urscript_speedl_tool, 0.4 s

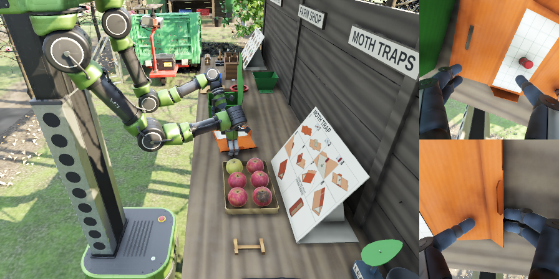R 78 729 1051, -1 100 5, 16 5 -99, 44, tips 0 -31 130, 12 30 131, -12 30 131. L 35 686 1265, 1 100 -2, 43 -2 -90, 94, tips 0 57 145, 12 -55 147, -12 -55 147. Base. Camera 732, -2 53 85, 100 3 0

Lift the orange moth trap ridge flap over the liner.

speedl(in_tool([0.000, 0.000, 0.000, 0.00, 0.00, 0.00]), a=5) # right
rq_move(167) # right
set_thumb([0.000, 0.000, 0.000]) # right
set_index([0.000, 0.000, 0.000]) # right
set_middle([0.000, 0.000, 0.000]) # right
speedl(in_tool([-0.002, -0.004, 0.055, 0.00, 0.00, 0.00]), a=5) # left
rq_move(63) # left
set_thumb([0.000, 0.000, 0.000]) # left
set_index([0.000, 0.000, 0.000]) # left
set_middle([0.000, 0.000, 0.000]) # left
set_base([0.000, 0.000, 0.000])
